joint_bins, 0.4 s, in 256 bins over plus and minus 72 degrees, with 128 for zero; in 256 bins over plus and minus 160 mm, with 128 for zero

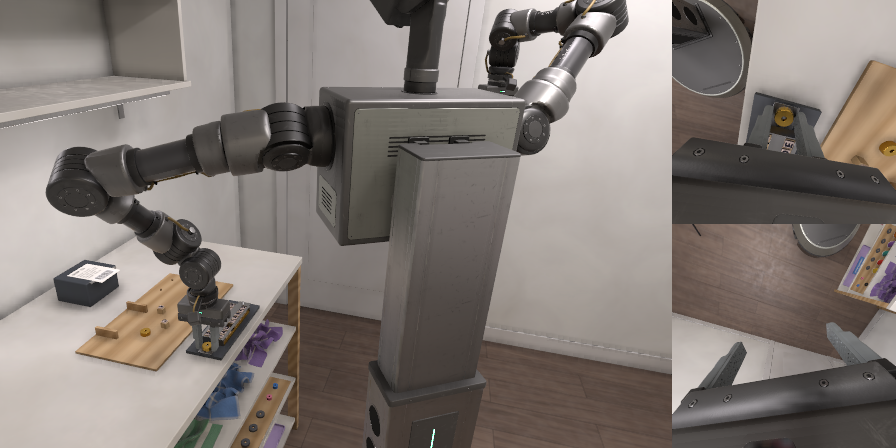R joints -18 135 23 113 -70 38 136, 419 -447 491, 0 0 -100, 0 100 0, 110. L joints 43 77 -109 126 -33 -41 89, 179 427 29, 0 0 -100, 47 88 0, 30. Torso joints 867. Base. Camera -763 423 742, 87 -29 -39, -29 -95 4

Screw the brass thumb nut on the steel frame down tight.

128 128 128 128 128 128 128 255 125 128 132 128 127 127 170 34 128 128 128 128
